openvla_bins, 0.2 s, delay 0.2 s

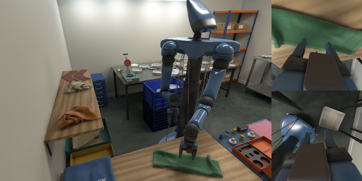R 324 277 1321, -2 97 24, -92 8 -39, 51. L 332 430 970, 1 90 44, -99 -6 16, 70. Base. Camera 1676, -2 -90 -44

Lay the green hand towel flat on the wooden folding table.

128 128 128 128 128 128 138 128 137 133 128 129 128 189 128 128 128
